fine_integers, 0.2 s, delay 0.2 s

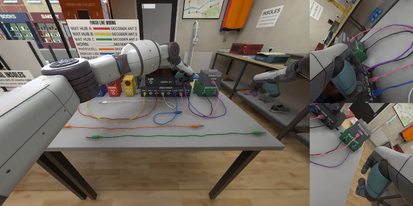R 699 -500 145, 10 -26 -96, 100 0 10, 5, tips 24 40 133, 26 77 136, 9 54 93. L 936 -192 116, 30 1 -95, -13 99 -3, 0, tips 24 -44 132, 28 -73 135, 8 -55 88. Base. Head 0 33. Camera 267 0 398, 84 0 -55, 0 -100 0
69874,-50036,14497,20458,20279,-1676,526,2447,3982,13318,2624,7687,13573,888,5407,9254,93624,-19156,11607,-1926,28294,-196,0,2450,-4351,13242,2779,-7280,13478,843,-5456,8841,0,0,0,0,5774

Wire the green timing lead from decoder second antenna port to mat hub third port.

69850,-50049,14514,20458,20279,-1674,523,2438,3990,13317,2636,7725,13555,887,5442,9241,93438,-19162,14838,-1984,27633,-244,551,2438,-3962,13354,2643,-7733,13531,845,-5431,9273,-19,-1,-2,-7,5774
